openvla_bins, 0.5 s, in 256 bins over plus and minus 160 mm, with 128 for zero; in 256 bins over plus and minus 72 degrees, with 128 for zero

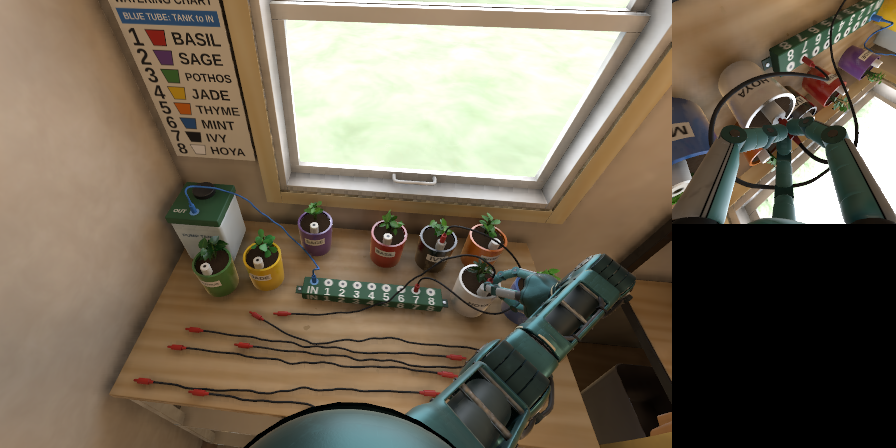R 368 144 758, -42 -3 91, -42 -88 -22, 1, tips 0 -4 146, 11 6 151, -9 5 151. Base. Head 6 48. Camera 818, 0 -66 -75

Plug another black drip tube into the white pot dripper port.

128 134 135 128 128 128 46 128 128 128 128 128 128 128 128 128 128 128 128 128 128
